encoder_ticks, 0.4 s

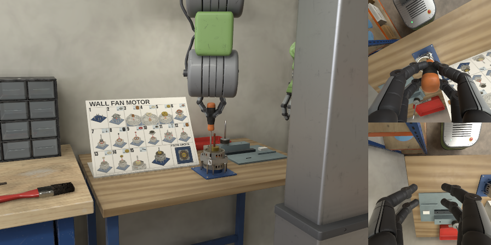R joints 29 -15 90 34 54 -140 -64, 457 -404 206, 0 0 -100, 0 100 0, 48, tips 19 -32 146, 18 32 147, -18 32 147, -18 -32 147. L joints -29 2 77 35 118 150 30, 494 -36 237, 0 0 -100, 46 89 0, 7, tips 19 12 146, 18 -11 146, -18 -10 146, -18 12 146. Torso joints 828. Base. Camera -519 538 423, 89 -41 -19, -42 -91 1
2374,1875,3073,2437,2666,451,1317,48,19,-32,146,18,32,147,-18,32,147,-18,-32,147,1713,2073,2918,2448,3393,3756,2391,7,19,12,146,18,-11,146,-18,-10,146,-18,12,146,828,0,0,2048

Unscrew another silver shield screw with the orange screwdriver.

2374,1877,3076,2434,2668,448,1319,48,19,-32,146,18,32,147,-18,31,147,-18,-32,147,1711,2080,2904,2459,3381,3769,2980,0,19,3,142,19,6,138,-17,6,139,-17,-9,136,826,0,0,2048
